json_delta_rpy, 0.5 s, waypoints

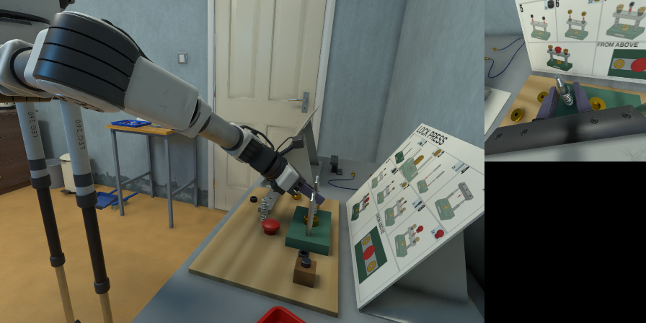R 777 359 84, 69 45 -56, 55 -83 1, 31. Base. Camera 901 -260 352, -46 84 -29, 87 49 4

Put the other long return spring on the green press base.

{"arm": {"position": {"x": -45.7, "y": -29.2, "z": 27.3}, "rotation": {"roll": -0.4, "pitch": 0.6, "yaw": 0.3}}}
